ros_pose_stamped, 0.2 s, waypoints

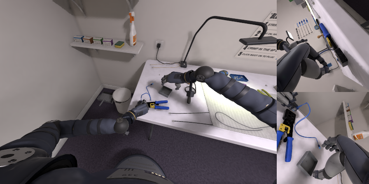R 587 -129 879, 37 -4 -93, 30 95 8, 75, tips 15 2 124, 21 92 125, 4 92 125, -12 93 122, -28 94 108. L 479 44 809, 95 15 -27, -15 99 3, 0, tips 16 -35 125, 16 -52 126, 6 -45 65, -10 -42 58, -22 -41 52. Base. Head 9 49. Camera 127 12 1314, 65 10 -75, 15 -99 0
right_pose: {position: {x: 0.5871, y: -0.1292, z: 0.8786}, orientation: {x: 0.157, y: 0.970, z: 0.011, w: 0.187}}
right_gripper: {position: 0.0754}
right_thumb: {thumb_x: 0.0146, thumb_y: 0.0016, thumb_z: 0.1240}
right_index: {index_x: 0.0207, index_y: 0.0917, index_z: 0.1253}
right_middle: {middle_x: 0.0040, middle_y: 0.0922, middle_z: 0.1254}
right_ring: {ring_x: -0.0123, ring_y: 0.0927, ring_z: 0.1219}
right_little: {little_x: -0.0278, little_y: 0.0938, little_z: 0.1075}
left_pose: {position: {x: 0.4791, y: 0.0441, z: 0.8088}, orientation: {x: -0.050, y: 0.796, z: 0.055, w: 0.600}}
left_gripper: {position: 0.0000}
left_thumb: {thumb_x: 0.0163, thumb_y: -0.0350, thumb_z: 0.1248}
left_index: {index_x: 0.0165, index_y: -0.0523, index_z: 0.1256}
left_middle: {middle_x: 0.0063, middle_y: -0.0445, middle_z: 0.0651}
left_ring: {ring_x: -0.0100, ring_y: -0.0420, ring_z: 0.0576}
left_little: {little_x: -0.0221, little_y: -0.0410, little_z: 0.0523}
base: {forward: 0.0000, left: 0.0000, turn_left: 0.000}
head: {pan: 0.152, tilt: 0.852}

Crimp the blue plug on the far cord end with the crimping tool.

right_pose: {position: {x: 0.5872, y: -0.1293, z: 0.8786}, orientation: {x: 0.157, y: 0.970, z: 0.011, w: 0.187}}
right_gripper: {position: 0.0751}
right_thumb: {thumb_x: 0.0147, thumb_y: 0.0008, thumb_z: 0.1241}
right_index: {index_x: 0.0205, index_y: 0.0922, index_z: 0.1253}
right_middle: {middle_x: 0.0040, middle_y: 0.0921, middle_z: 0.1254}
right_ring: {ring_x: -0.0123, ring_y: 0.0926, ring_z: 0.1219}
right_little: {little_x: -0.0278, little_y: 0.0940, little_z: 0.1075}
left_pose: {position: {x: 0.4803, y: 0.0443, z: 0.8044}, orientation: {x: -0.050, y: 0.797, z: 0.055, w: 0.600}}
left_thumb: {thumb_x: 0.0171, thumb_y: -0.0412, thumb_z: 0.1234}
left_index: {index_x: 0.0177, index_y: -0.0450, index_z: 0.1226}
left_middle: {middle_x: 0.0063, middle_y: -0.0445, middle_z: 0.0652}
left_ring: {ring_x: -0.0100, ring_y: -0.0419, ring_z: 0.0576}
left_little: {little_x: -0.0218, little_y: -0.0410, little_z: 0.0525}
head: {pan: 0.153, tilt: 0.851}
